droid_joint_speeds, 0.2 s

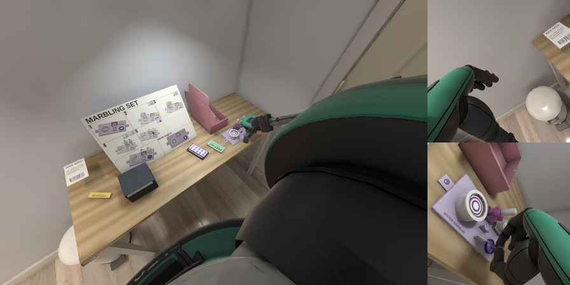R joints -32 85 -8 98 7 -31 60, 381 -567 70, 2 -45 -89, 100 0 2, 0, tips 17 38 105, 19 52 107, 7 44 67, -10 42 59, -21 40 54. L joints 2 48 27 114 53 -88 1, 429 447 303, 0 0 -100, -100 0 0, 96, tips 15 12 123, 21 -106 124, 4 -106 125, -13 -107 122, -28 -104 102. Torso joints 337. Base. Head -39 49. Camera 79 -49 639, 48 -42 -77, -63 -78 3

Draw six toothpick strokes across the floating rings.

[-0.26, 0.38, -0.11, 0.02, -0.93, 0.29, 0.66, 1.00, 0.000, 0.000, 0.000, 0.000, 0.000, 0.000, 0.000, 0.000, 0.000, 0.000, 0.000, 0.000, 0.000, 0.000, 0.000, 0.01, 0.00, 0.00, 0.00, 0.00, 0.00, 0.00, 0.00, 0.000, 0.000, 0.000, 0.000, 0.000, 0.000, 0.000, 0.000, 0.000, 0.000, 0.000, 0.000, 0.000, 0.000, 0.000, -0.001, 0.000, 0.000, 0.00, 0.00, 0.00]
